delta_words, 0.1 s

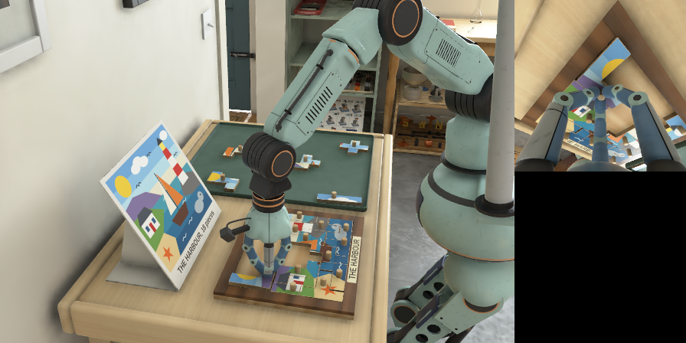R 14 687 858, -1 100 0, -3 0 100, 7, tips 0 -10 146, 11 6 146, -10 6 146. Base. Camera 729, 0 48 88, 100 1 0

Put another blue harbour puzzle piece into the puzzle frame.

R down 4 near 2 close 7t500508496i489495494m510494494 B500500500
